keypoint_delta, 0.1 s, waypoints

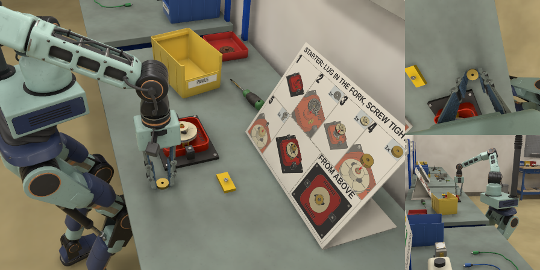R -99 706 696, 1 100 0, -97 1 -25, 30. Base. Camera 729, 0 63 78, 100 0 0

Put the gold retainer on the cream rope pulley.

R500470500495500499505500501 B500500500
